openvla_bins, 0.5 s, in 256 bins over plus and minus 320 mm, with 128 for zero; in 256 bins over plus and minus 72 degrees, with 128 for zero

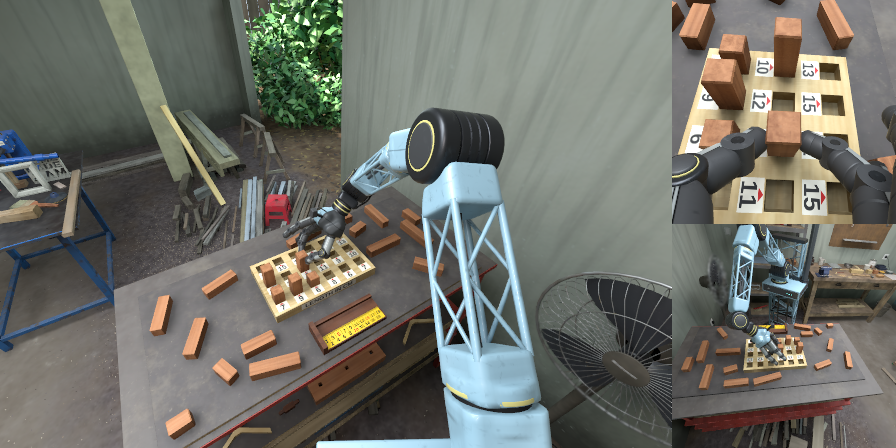R -97 95 979, -60 77 19, -53 -57 63, 25, tips 0 -26 175, 30 97 176, 0 22 177, -30 95 176. Base. Camera 822, 0 -76 -65

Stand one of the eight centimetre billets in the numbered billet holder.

128 132 131 128 128 128 48 128 117 132 128 128 128 128 144 136 128 128 128 128 128 128
